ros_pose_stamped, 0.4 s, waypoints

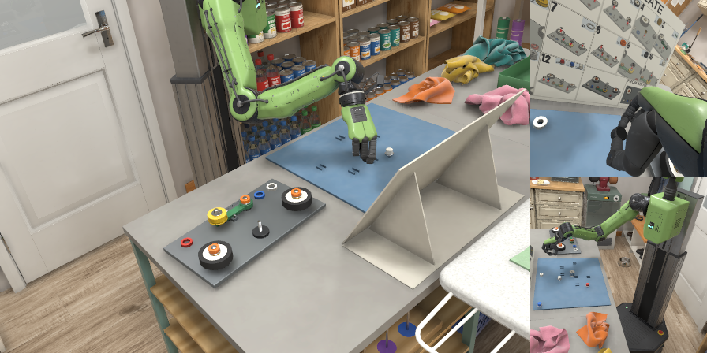R 513 -445 88, 0 0 -100, 39 -92 0, 8, tips 18 30 107, 18 62 108, 7 45 63, -10 43 55. Base. Camera 666 -1524 760, -31 78 -54, 95 29 -12
pose: {position: {x: 0.5133, y: -0.4450, z: 0.0877}, orientation: {x: 0.980, y: 0.200, z: -0.002, w: 0.000}}
gripper: {position: 0.0081}
thumb: {thumb_x: 0.0181, thumb_y: 0.0301, thumb_z: 0.1067}
index: {index_x: 0.0178, index_y: 0.0619, index_z: 0.1083}
middle: {middle_x: 0.0067, middle_y: 0.0446, middle_z: 0.0631}
ring: {ring_x: -0.0099, ring_y: 0.0429, ring_z: 0.0553}
base: {forward: 0.0000, left: 0.0000, turn_left: 0.000}

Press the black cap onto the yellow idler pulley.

pose: {position: {x: 0.5121, y: -0.4456, z: 0.0884}, orientation: {x: 0.980, y: 0.201, z: 0.000, w: -0.001}}
gripper: {position: 0.0000}
thumb: {thumb_x: 0.0185, thumb_y: 0.0355, thumb_z: 0.1042}
index: {index_x: 0.0190, index_y: 0.0545, index_z: 0.1049}
middle: {middle_x: 0.0067, middle_y: 0.0441, middle_z: 0.0637}
ring: {ring_x: -0.0098, ring_y: 0.0429, ring_z: 0.0552}
base: {forward: 0.0000, left: 0.0000, turn_left: -0.236}
